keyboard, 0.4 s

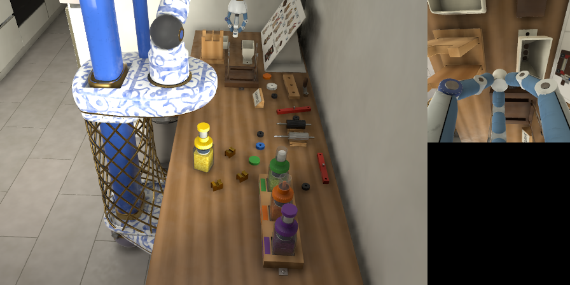R 109 795 1796, -5 100 2, 82 5 -57, 18, tips 0 -16 146, 16 10 146, -14 8 146. Base. Camera 943, 1 63 77, 100 -1 0

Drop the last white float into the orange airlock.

> d10 r25 s95 q6 x15
